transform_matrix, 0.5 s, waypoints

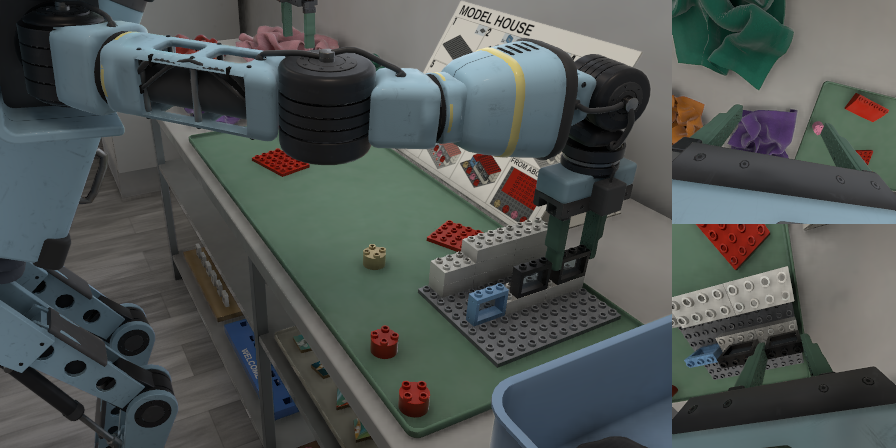R 581 -586 66, 1 -1 -100, 100 2 1, 47. L 563 241 162, 0 0 -100, 0 -100 0, 110. Base. Camera 21 -1059 490, 38 78 -50, 90 -44 0
right matrix: -0.015 1.000 0.011 0.581 1.000 0.015 -0.009 -0.586 -0.009 0.011 -1.000 0.066; gripper: 0.047
left matrix: 1.000 0.002 0.000 0.563 0.002 -1.000 -0.001 0.241 0.000 0.001 -1.000 0.162; gripper: 0.110
base: 0.000 0.000 0.000

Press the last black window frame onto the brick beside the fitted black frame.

right matrix: -0.015 1.000 0.004 0.581 1.000 0.015 -0.004 -0.586 -0.004 0.004 -1.000 0.071; gripper: 0.062
left matrix: 1.000 0.002 0.001 0.564 0.002 -1.000 -0.001 0.241 0.001 0.001 -1.000 0.162
